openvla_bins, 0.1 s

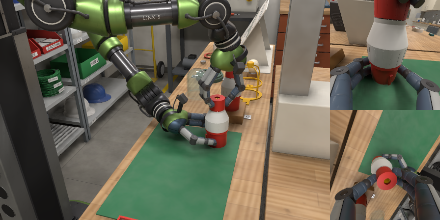R 140 -24 805, -15 90 42, -96 -3 -27, 31, tips 0 -24 144, 12 23 146, -12 25 146. L 136 70 858, 92 35 -20, -35 45 -82, 49, tips 0 32 145, 12 -34 146, -12 -34 146. Camera 492, -5 -88 -46

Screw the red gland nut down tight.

128 128 128 128 128 128 33 128 120 131 128 134 130 128 136 131 128 128 128 128 128 128 70 128 137 130 128 120 130 128 121 130
